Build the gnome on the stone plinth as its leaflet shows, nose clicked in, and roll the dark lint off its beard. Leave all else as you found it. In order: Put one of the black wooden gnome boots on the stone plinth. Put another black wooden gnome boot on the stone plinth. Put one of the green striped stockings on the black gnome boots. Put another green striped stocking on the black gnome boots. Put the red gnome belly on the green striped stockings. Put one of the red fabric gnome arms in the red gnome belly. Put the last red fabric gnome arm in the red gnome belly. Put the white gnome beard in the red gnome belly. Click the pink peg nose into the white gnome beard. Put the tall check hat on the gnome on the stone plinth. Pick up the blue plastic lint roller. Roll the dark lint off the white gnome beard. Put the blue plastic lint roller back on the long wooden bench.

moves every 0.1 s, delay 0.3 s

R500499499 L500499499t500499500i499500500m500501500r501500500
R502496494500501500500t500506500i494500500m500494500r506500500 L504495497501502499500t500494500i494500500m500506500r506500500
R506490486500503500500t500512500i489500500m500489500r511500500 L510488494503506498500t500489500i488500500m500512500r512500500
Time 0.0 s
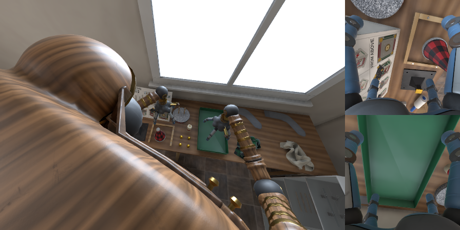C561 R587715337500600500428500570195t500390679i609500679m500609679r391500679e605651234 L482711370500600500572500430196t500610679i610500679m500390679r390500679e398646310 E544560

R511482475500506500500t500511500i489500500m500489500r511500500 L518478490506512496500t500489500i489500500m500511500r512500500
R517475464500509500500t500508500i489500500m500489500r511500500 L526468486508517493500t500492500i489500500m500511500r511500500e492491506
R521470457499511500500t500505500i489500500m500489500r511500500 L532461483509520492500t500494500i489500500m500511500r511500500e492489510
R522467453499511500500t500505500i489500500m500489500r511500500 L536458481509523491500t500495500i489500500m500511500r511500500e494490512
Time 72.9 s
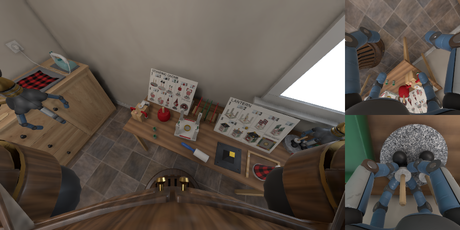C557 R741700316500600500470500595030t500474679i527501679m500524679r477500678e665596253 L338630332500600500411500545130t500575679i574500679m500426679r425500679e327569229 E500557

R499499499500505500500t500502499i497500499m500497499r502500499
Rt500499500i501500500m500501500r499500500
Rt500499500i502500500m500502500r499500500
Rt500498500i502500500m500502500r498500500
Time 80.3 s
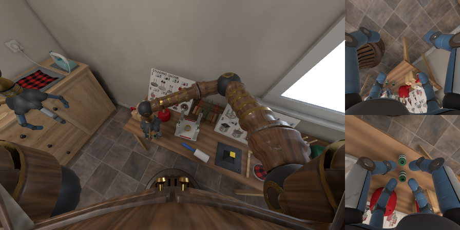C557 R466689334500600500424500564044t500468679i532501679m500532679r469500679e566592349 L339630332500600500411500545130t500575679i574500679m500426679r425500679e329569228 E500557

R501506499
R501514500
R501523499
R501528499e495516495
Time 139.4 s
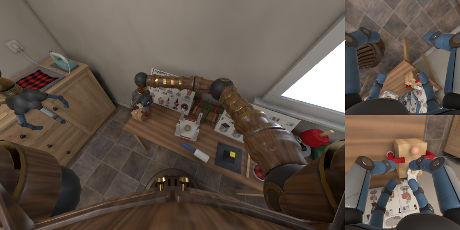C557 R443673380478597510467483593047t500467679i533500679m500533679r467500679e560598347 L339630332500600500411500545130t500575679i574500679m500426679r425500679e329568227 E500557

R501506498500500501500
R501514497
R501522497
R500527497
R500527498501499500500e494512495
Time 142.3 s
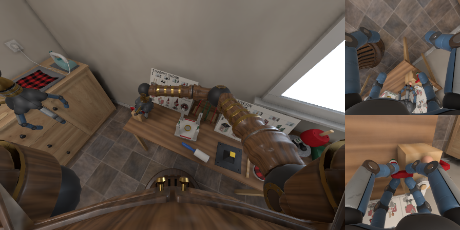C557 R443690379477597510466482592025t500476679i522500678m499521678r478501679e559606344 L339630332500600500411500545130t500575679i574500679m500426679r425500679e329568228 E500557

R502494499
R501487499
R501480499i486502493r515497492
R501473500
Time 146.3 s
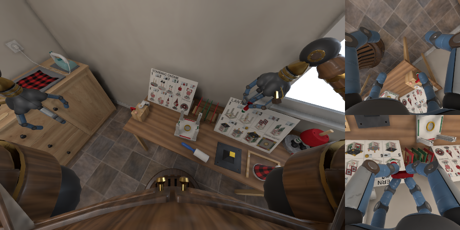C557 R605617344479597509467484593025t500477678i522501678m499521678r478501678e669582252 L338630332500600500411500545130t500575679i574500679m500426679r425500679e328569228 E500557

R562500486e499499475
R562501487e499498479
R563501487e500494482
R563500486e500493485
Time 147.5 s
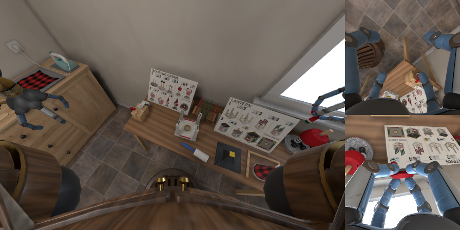C557 R691617325480598508467485593025t500477678i522501678m500522678r478502678e669577226 L338630332500600500411500545130t500575679i574500679m500426679r425500679e327569229 E500557

R560500487
R558500488
R551504490e502484529
R543511491
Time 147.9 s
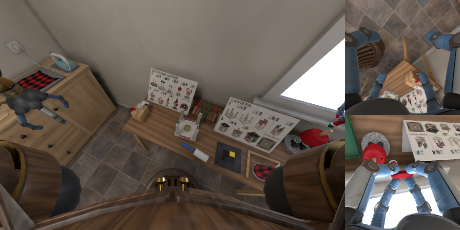C557 R715618320480598508467486593025t500477678i522501679m500522679r478502678e670572231 L338630332500600500411500545130t500575679i574500679m500426679r425500679e327569229 E500557

R538516492
R529533494
R520550497
R510557499
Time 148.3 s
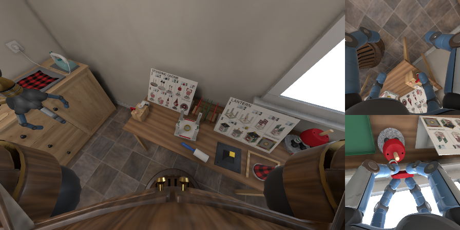C557 R738620314480598508467486593025t500477678i522501679m500522679r478502678e671566244 L338630332500600500411500545130t500575679i574500679m500426679r425500679e327569229 E500557

R502552500e497524503
R499539501
R499524500500500498500
R499511500
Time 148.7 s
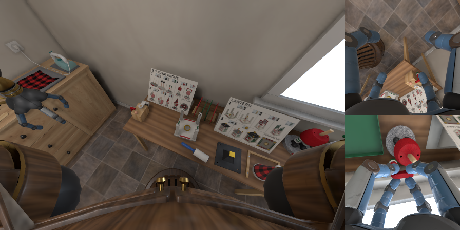C557 R747642312481598508467486593025t500477678i522501679m500522679r478502678e670574255 L338630332500600500411500545130t500575679i574500679m500426679r425500679e327569228 E500557

hold
hold
hold
hold
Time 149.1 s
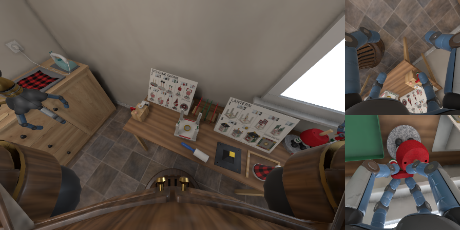C557 R747652313482598508467487593025t500477678i522501679m500522679r478502678e669578255 L337630332500600500411500545130t500575679i574500679m500426679r425500679e327569228 E500557

hold
R498498499
R497498500
hold
hold
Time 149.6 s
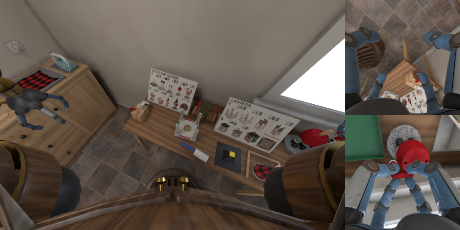C557 R747652313483598508467487594025t500477678i522501679m500522679r478502678e669578255 L338630332500600500411500545130t500575679i574500679m500426679r425500679e327569229 E500557

hold
R499508500501501499500
R499516500501502499500
R499518499501502499500
R499514500
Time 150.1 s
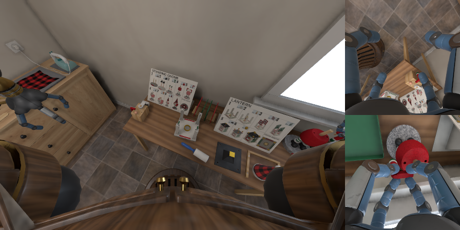C557 R747652313483598508467487594025t500477678i522501678m500522679r478502678e669578254 L338630332500600500411500545130t500575679i574500679m500426679r425500679e327569229 E500557

R499511499
R499509500501500500500t501511494i487504493m506487493
R499509499
R499508499
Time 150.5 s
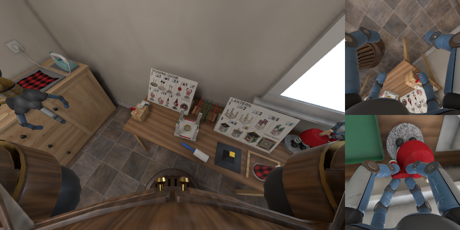C557 R747660313484598509469486594025t500477678i522501679m500522679r478502678e669583253 L338630332500600500411500545130t500575679i574500679m500426679r425500679e327569229 E500557

R499510499t501511494i489504495m506489494r515493491
R499513500
hold
Rt500509496i485499492m500486493r514498493
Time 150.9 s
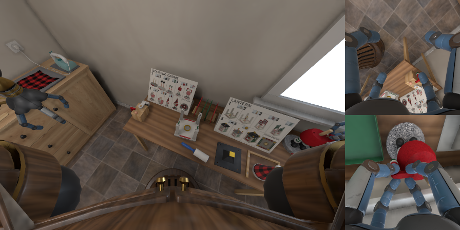C557 R747662314484598510469485594024t500477678i522501678m500521678r478502678e669584255 L338630332500600500411500545130t500575679i574500679m500426679r425500679e328569229 E500557

R499502499500500499500
hold
Ri487501494m502488494r515498493
hold
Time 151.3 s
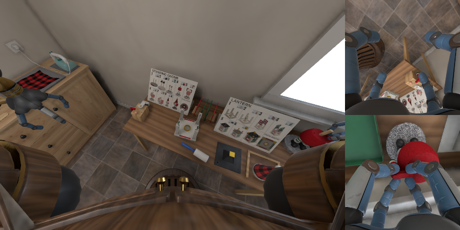C557 R747665313484598510469485594024t500477678i522500678m499521678r478502678e668585256 L338630332500600500411500545130t500575679i574500679m500426679r425500679e327569229 E500557

Ri489504495m504490495r513496494
R500498499
R500492499
R501485499i489505495m505490495r513495493
R500478498e504489496
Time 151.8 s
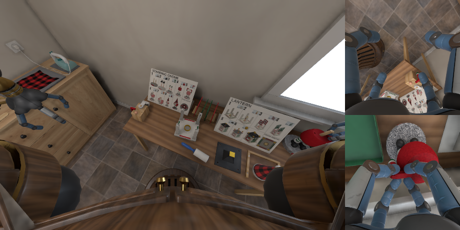C557 R747665313484598510469486594021t500478678i520498677m498519677r480502678e668586255 L338630332500600500411500545130t500575679i574500679m500426679r425500679e328569229 E500557

R499477498e503487494
R499477499i488506494r513494493
R499478499
R499482499
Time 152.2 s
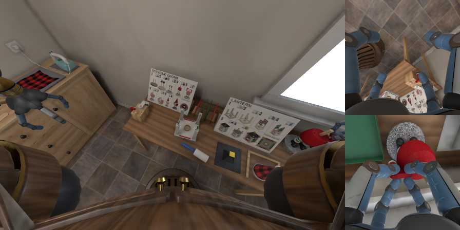C557 R747660313485598510469486594021t500478678i521498678m498519677r480502678e668583253 L337630332500600500411500545130t500575679i574500679m500426679r425500679e327569228 E500557

R499487499i489507494m506489494
hold
R499497499
Ri488508494m507489494r513493493
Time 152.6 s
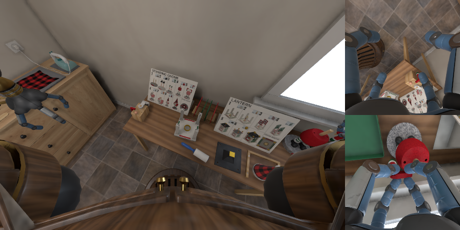C557 R747651313485598510469486594021t500478678i520498678m498519677r480502678e670579250 L338630332500600500411500545130t500575679i574500679m500426679r425500679e327569229 E500557

hold
R499502499
R499512500499501500500
R498520501i488509494r513492493
R498520501499501500500
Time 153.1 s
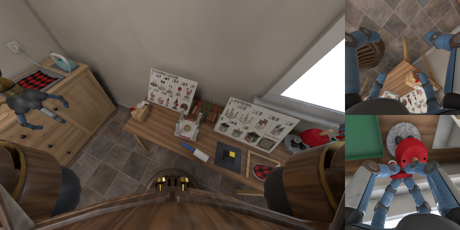C557 R747650313485598510469486594021t500478678i521499678m498519677r480502678e670578250 L338630332500600500411500545130t500575679i574500679m500426679r425500679e327569229 E500557

R499517499499501499500m508489494r513491493
R499512499
R499509499
R499508499
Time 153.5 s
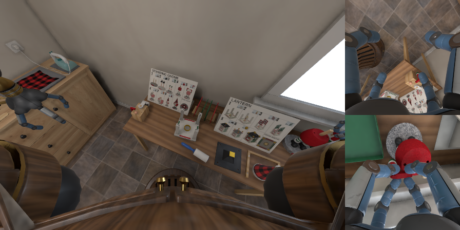C557 R747657314484598509470487595021t500478678i521499678m498519677r480502678e669582253 L338630332500600500411500545130t500575679i574500679m500426679r425500679e327569229 E500557

R499509499
R499509500i488509493m509490494r513491493
R499506500
R499502499
